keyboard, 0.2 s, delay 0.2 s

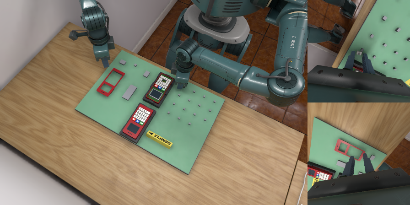R -176 724 530, 0 100 0, -18 0 98, 26. L 118 808 482, 0 100 0, -19 0 -98, 23. Base. Camera 838, 1 90 44, 100 -1 0

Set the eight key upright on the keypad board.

L> x10
